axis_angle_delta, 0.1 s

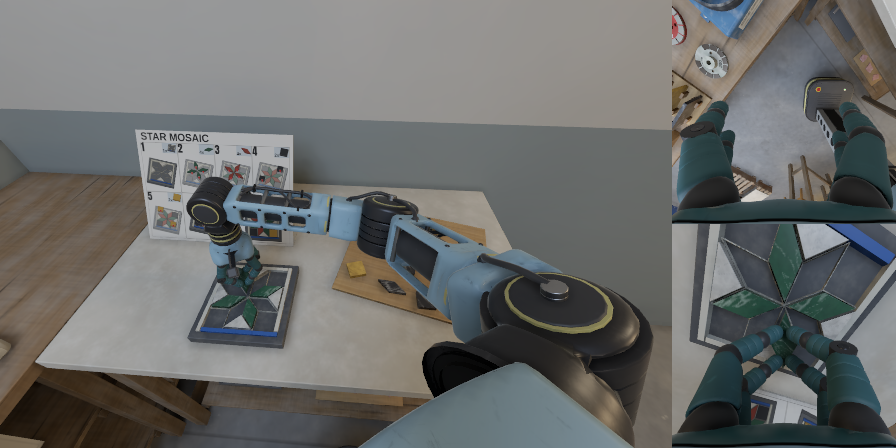R 536 -120 919, 0 0 -100, 33 95 0, 2, tips 20 -8 129, 19 10 129, -19 9 130, -19 -9 130. L 353 442 1158, 0 0 -100, 0 -100 0, 112, tips 19 66 131, 19 -66 131, -19 -66 131, -19 66 131. Base. Head -40 44. Camera 117 -51 1442, 55 -46 -70, -64 -77 0

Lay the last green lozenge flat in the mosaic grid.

right position: 0.0 -0.1 -0.2; rotation: -0.10 0.10 0.99 0.5; gripper: 0.0; thumb: -0.1 1.3 -0.6; index: 0.0 -1.9 -1.0; middle: 0.0 -2.1 -1.2; ring: 0.0 2.1 -1.1
left position: 0.0 0.0 0.0; rotation: 0.82 -0.58 0.01 0.1
base: 0.0 0.0 0.0
